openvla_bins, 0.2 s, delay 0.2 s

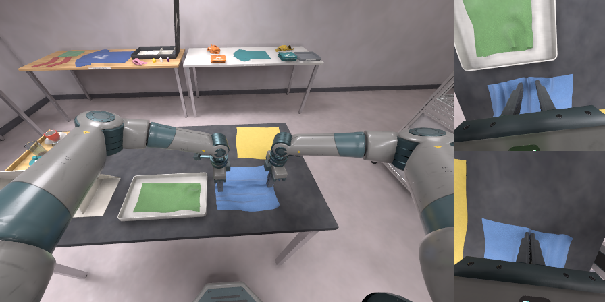R 201 156 786, 0 70 72, 8 72 -69, 2. L -31 161 781, 0 70 71, -8 -71 70, 34. Base. Camera 685, 0 -70 -71

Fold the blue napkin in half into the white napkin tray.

128 128 128 128 128 128 10 128 128 127 128 128 128 59 128 128 128
